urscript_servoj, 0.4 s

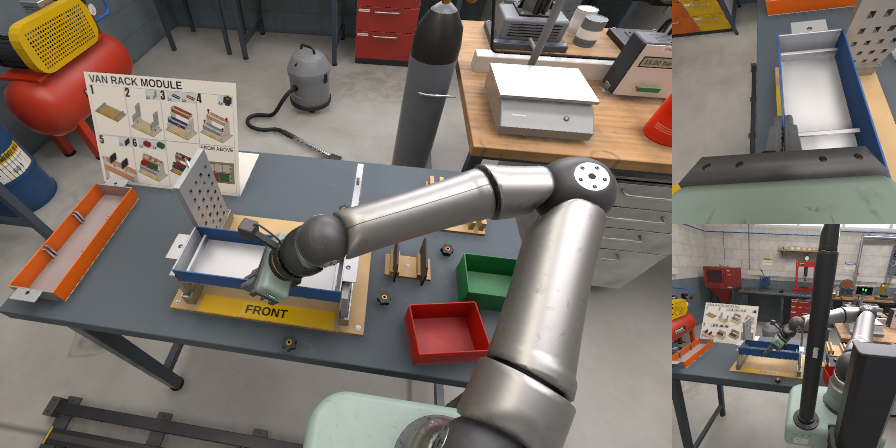R joints 26 72 95 139 -96 43 -147, 282 366 125, 0 66 -75, 100 0 0, 3. Torso joints 587. Base. Camera 8 161 680, 62 9 -78, 14 -99 0
servoj([0.4580, 1.2653, 1.6612, 2.4191, -1.6723, 0.7500, -2.5715])
rq_move(249)
set_torso([0.587])
set_base([0.000, 0.000, 0.0000])

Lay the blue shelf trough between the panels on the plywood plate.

servoj([0.4473, 1.2930, 1.6210, 2.4305, -1.7442, 0.7545, -2.5428])
rq_move(255)
